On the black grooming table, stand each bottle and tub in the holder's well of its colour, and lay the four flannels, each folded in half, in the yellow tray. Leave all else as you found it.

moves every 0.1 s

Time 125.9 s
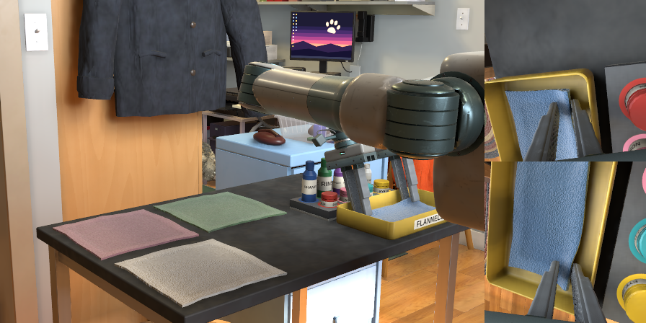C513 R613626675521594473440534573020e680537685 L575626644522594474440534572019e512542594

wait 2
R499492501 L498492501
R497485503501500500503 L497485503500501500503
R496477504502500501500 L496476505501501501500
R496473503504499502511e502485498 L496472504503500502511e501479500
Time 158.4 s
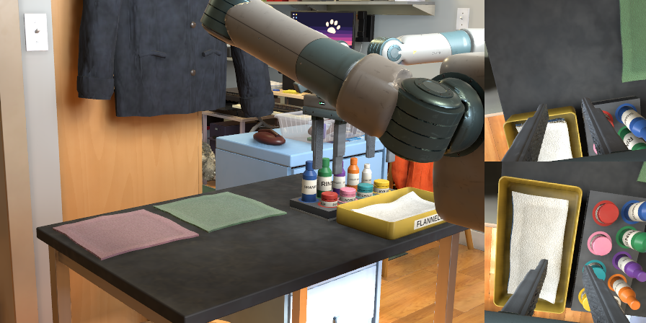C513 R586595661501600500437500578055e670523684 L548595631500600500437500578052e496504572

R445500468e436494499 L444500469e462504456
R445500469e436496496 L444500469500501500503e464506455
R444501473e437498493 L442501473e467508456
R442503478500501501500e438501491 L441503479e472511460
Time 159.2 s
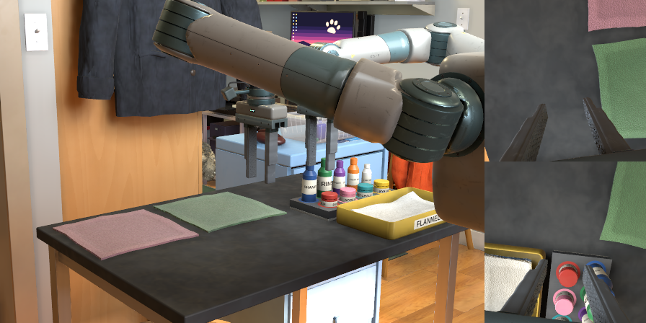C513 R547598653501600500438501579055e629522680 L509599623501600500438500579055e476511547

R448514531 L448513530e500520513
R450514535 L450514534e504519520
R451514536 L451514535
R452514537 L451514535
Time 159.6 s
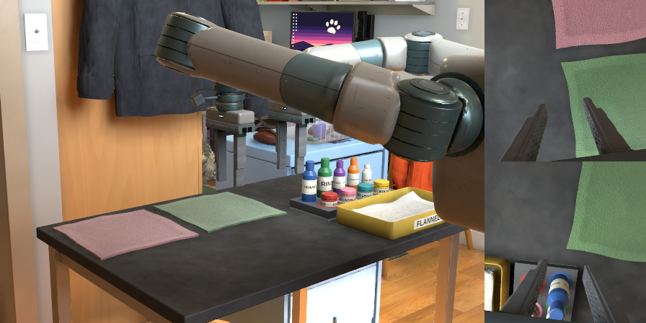C513 R529603664501600499438501579055e615528675 L491604635501600500438501578055e476517551

R452514537 L451514535
R452514537 L452514536
R455517534 L455518534e517528536
R460522531 L460522530e519529537
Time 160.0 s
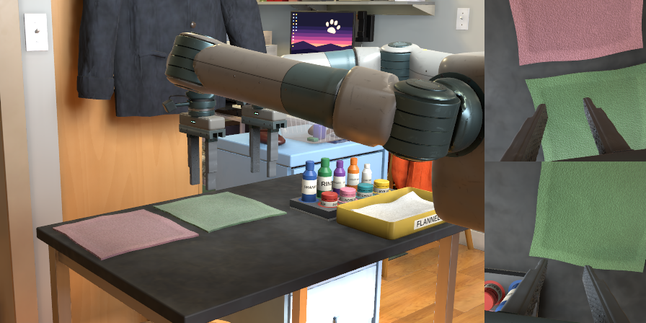C513 R513609676501600499438501579055e599534667 L475609646501600499438501578055e480526561

R471528523 L471528523e517530530
R482533515 L482532515e513529523
R493536508 L492535508
R498535504 L498534503
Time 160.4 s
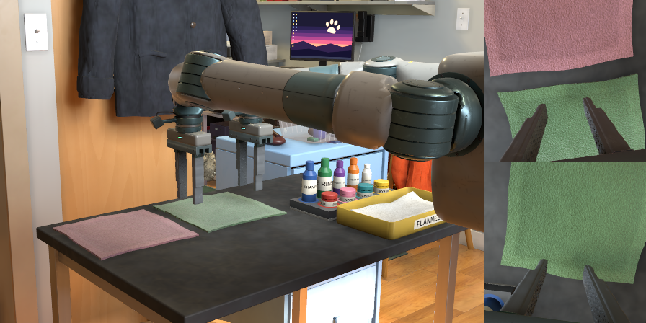C513 R506620681500600499438501579055e589542659 L468621651501600500438501578055e484535569

R501531502 L501530501
R501525500 L501525500
R502515500 L501516500
hold
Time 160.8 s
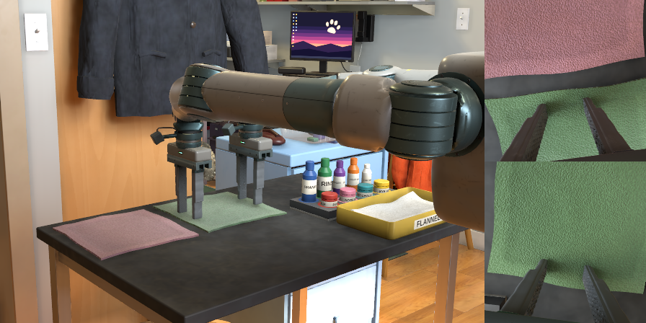C513 R506629681500600500438500579055e588548658 L468629651500600500438500578055e484541570

hold
R502500499
hold
hold
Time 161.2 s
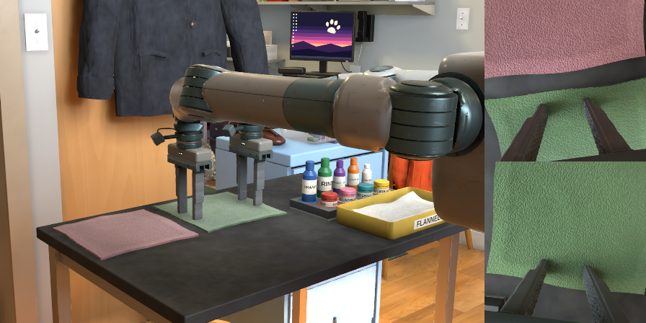C513 R506629681500600500438500579055e588548658 L468629652500600500438500578055e484541570

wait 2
R503498500 L502498500
hold
L502498500
hold
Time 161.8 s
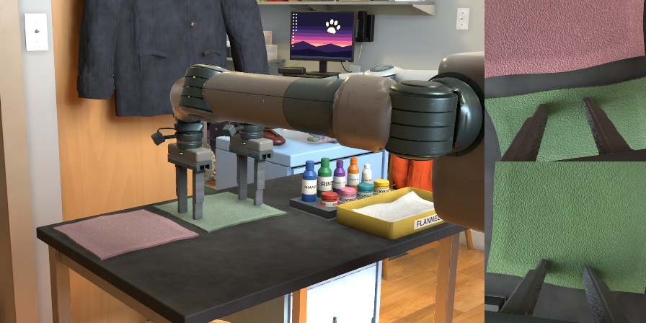C513 R506629682500600500438500579055e588548659 L468629652500600500438500578055e484541570

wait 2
R502500499 L502500499
R502501499 L502501499
R502503499 L501502499
R501503499 L501502499
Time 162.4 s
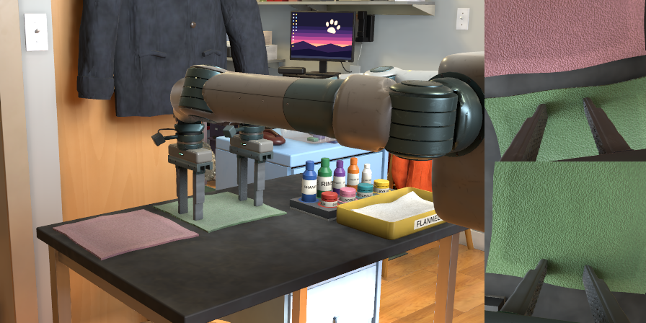C513 R506630682500600500438500579055e588549659 L468630652500600500438500578055e484542570

R501503499 L501503499
R501502499
R501502499
R501502499500500500493 L501501499500500500493
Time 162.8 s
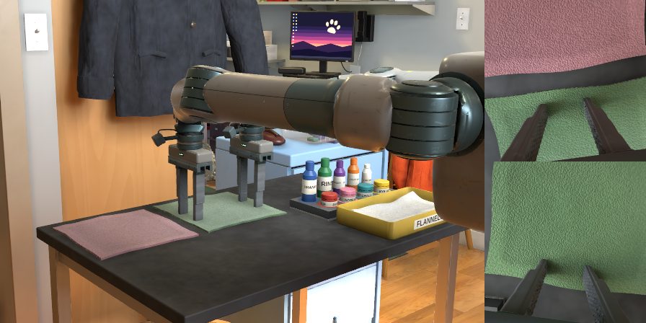C513 R506630682500600500438500579055e588549658 L468630652500600500438500578052e484542570

hold
L501502499500500500493
R501502499500500500504
L501502499500500500493
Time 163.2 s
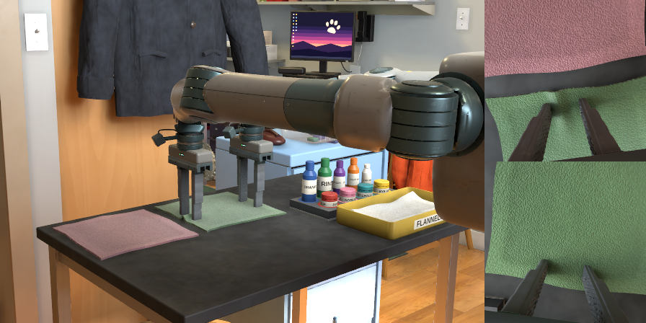C513 R506630682500600500438500579049e588549658 L468630652500600501438500578036e484542570

R501502499500500500504
R501501500500500500504 L501502499500500500493
R502502500500500500504
R502502500500500501504 L501502499499500500493
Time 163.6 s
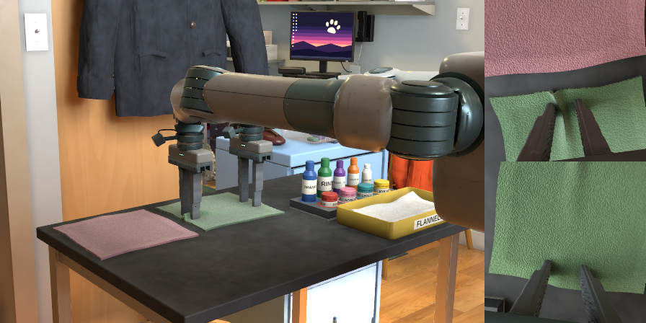C513 R506630682500600500438500579039e587549658 L468630652500600501438499578024e484542570

R502502499500500501504
R502501500500500500504 L501502499500500500493
R502502500500500500504 L501502499500500500500
R501502500500500500504 L501502498500500500493
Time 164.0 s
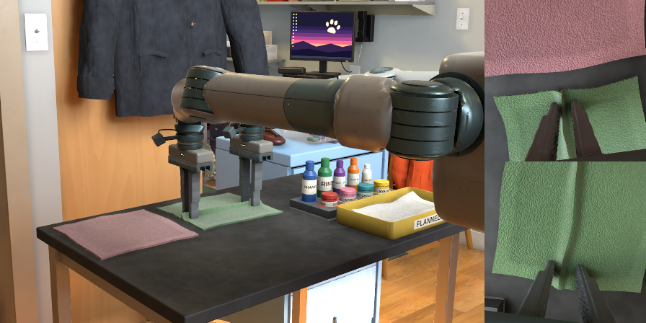C513 R506630682500600500439500579029e588549658 L468630652500600500438500578012e485542570

R501502500500500500504
R501502500500500500504 L500502499500500500495
R502502499500500500504
R502502499500500500504 L500502499500500500497
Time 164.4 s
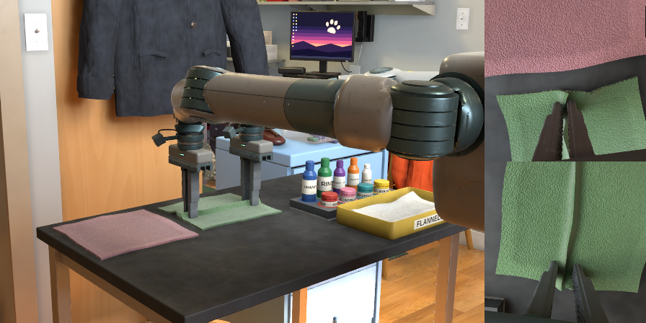C513 R506630682500600500439500579019e587549658 L468630652500600500438500579006e485542570

R502502500500500500504
R501502500500500500504
R501502500500500500504
R501502500500499500504 L500502500500500500497
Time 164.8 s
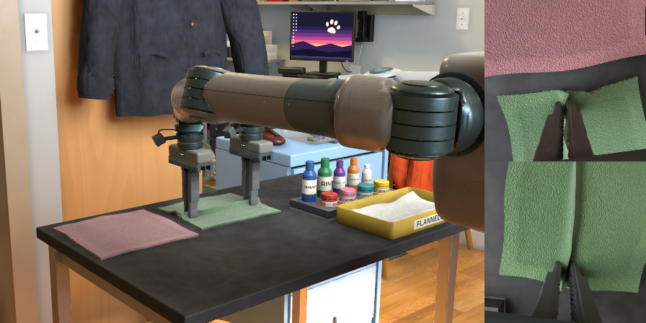C513 R507630681500600500439501579010e587549658 L469630652500600500438500579006e485542570

R501502500500499500504
R501502501500500501504 L500503499500500500504
L499502499
R501502501501500501504
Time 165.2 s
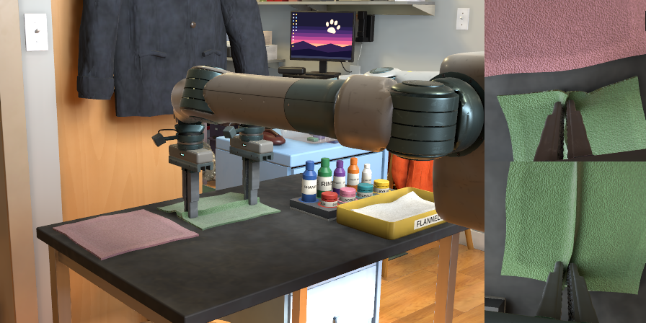C513 R507630681500600499438500579007e588549658 L469630652500600500438500579006e485542570

R501502501501500500500
R501502501501500500504
R501502501500500500500
hold
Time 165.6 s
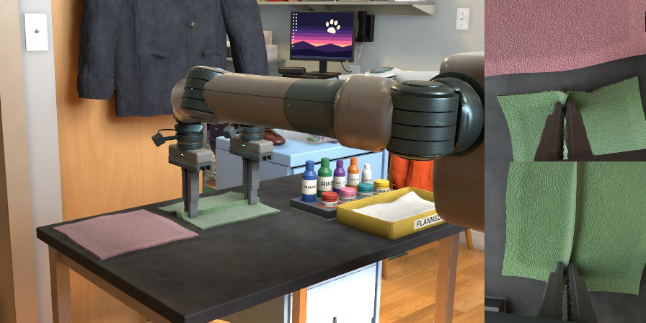C513 R507630681500600500438500579007e588549658 L469630652501600500438500579006e484542570

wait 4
R501500500500500500500 L501500500500500500500
hold
R501500500
hold
R501500500500500501540 L500500499500500500540
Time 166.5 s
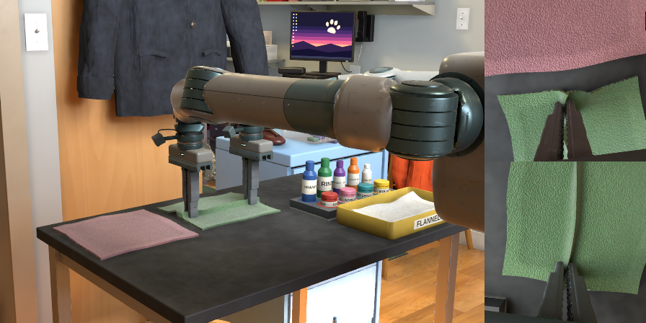C513 R507630681501600499438501579006e587549658 L469630652501600500438500579005e484542570

R501500500500500501540 L500500499500500500540
R501500500500500500536 L500500499500500500540
L501499499500500500521
hold
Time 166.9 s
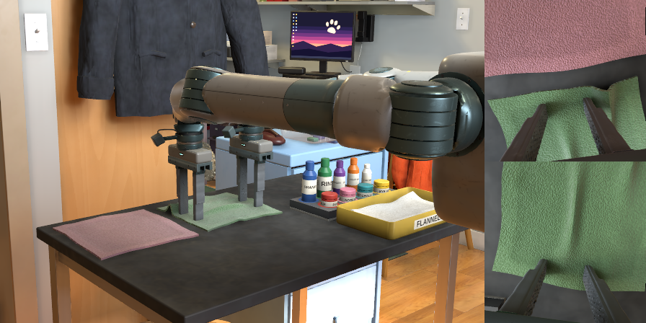C513 R506630681501600499438501579056e587549658 L468630652501600500438501579055e484542570

hold
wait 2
R501498501501500501500 L500499500500500502500
R500497503 L498498501
R498497505 L497497503500500502500
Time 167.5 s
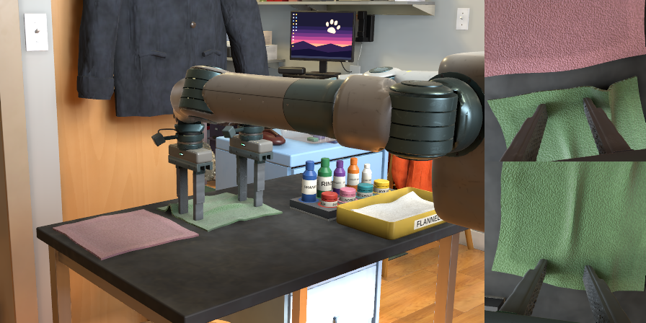C513 R506630682500600500438500579056e588549658 L468629652500600500438500579055e485542570

R497498506 L496498505
R496500505500500501500 L496500505
R497502505 L497501504
L499501502
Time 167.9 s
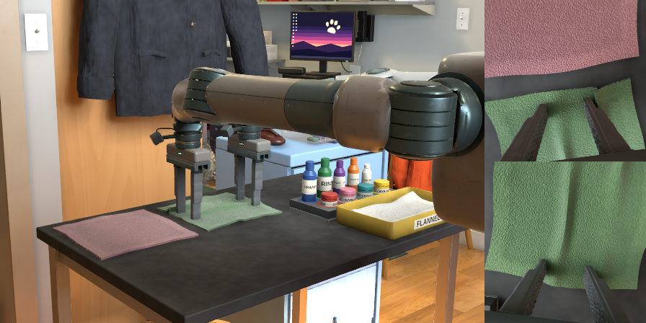C513 R505630684499600500438500579056e585550656 L466630654499600500438500579056e486543572

hold
hold
hold
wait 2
R501501500 L501501500
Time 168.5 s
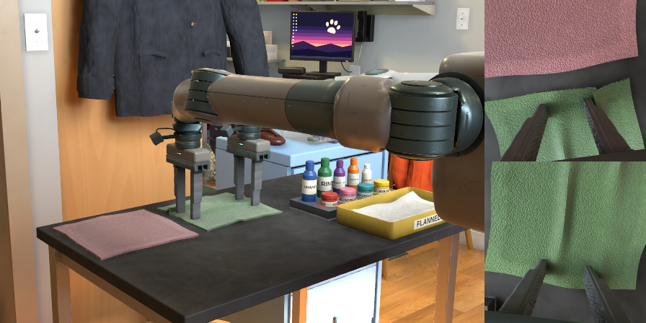C513 R504630684499600500438500579056e584550655 L466630654499600500438500579056e487543573

hold
R501502500
L501502500
hold
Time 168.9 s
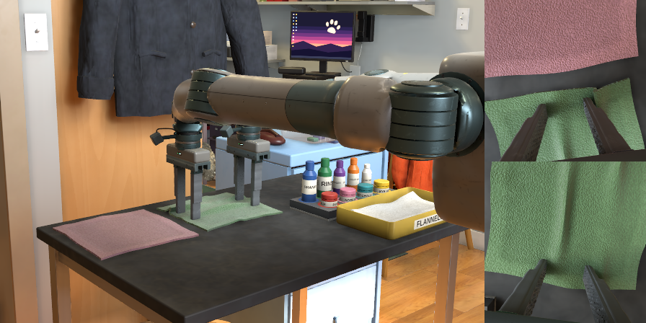C513 R504630684499600500438500579056e584550654 L466630654499600500438500579056e487544573

R501502500
hold
R501503500
hold
R501502500501500500493 L501502500500500500493
hold
